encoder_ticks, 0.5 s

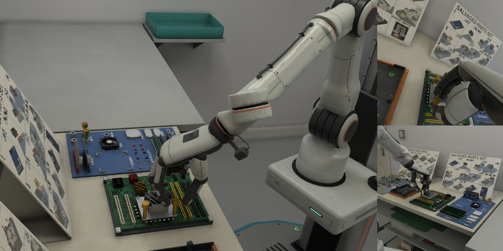R joints -8 6 111 -54 51 60, 631 -1 79, 0 0 -100, 77 -64 0, 24, tips 22 45 176, 33 90 178, 9 90 178, -14 59 86, -31 57 78. Torso joints 357. Base. Camera 1210 690 791, -56 -66 -49, -80 60 11
1952,2118,3314,1433,2626,2736,24,22,45,176,33,90,178,9,90,178,-14,59,86,-31,57,78,357,0,0,2048

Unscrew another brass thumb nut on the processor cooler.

1955,2120,3312,1434,2624,2733,22,22,44,176,34,89,178,9,88,178,-14,57,94,-30,55,84,357,0,0,2048
